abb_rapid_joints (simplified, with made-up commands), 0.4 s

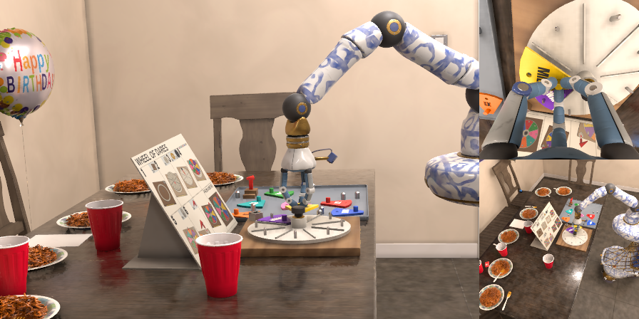R joints -17 50 9 82 -9 48 -45, 566 207 847, 0 0 -100, 28 96 0, 7, tips 0 -12 146, 9 5 145, -11 6 146. Torso joints 537. Base. Camera 403 2193 1292, 16 -97 -16, -99 -15 -5
MoveAbsJ [-16.6,50.1,8.6,82.2,-8.7,48.2,-45.5], v10, fine, tool0;
g_MoveTo 7.4;
Set_thumb [0.0,-12.0,145.9];
Set_index [9.5,5.3,145.0];
Set_middle [-10.9,5.8,145.9];
Set_torso [537.3];
Set_base [0.0,0.0,0.0];

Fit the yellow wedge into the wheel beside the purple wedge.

MoveAbsJ [-19.7,51.1,6.5,80.9,-10.7,49.4,-42.6], v40, fine, tool0;
g_MoveTo 5.8;
Set_thumb [0.0,6.6,135.4];
Set_index [-10.5,-4.7,131.0];
Set_middle [12.1,-9.3,128.9];
Set_base [-0.2,-0.1,0.0];
